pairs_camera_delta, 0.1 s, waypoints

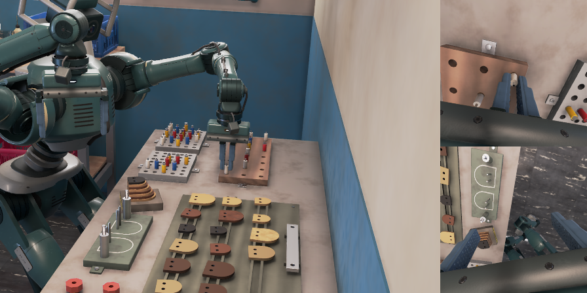R -299 -34 1234, -4 94 33, -96 5 -28, 110. L 18 50 1643, -5 94 34, -99 -8 9, 10. Base. Camera 640, 4 -94 -33

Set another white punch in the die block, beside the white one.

R: position x=+1 y=+0 z=+0 | L: position x=-3 y=-27 z=-10 rotation rx=+0.4 ry=-0.1 rz=+0.0 grip=-3 | base forward=+0 left=+0 turn_left=+0.0
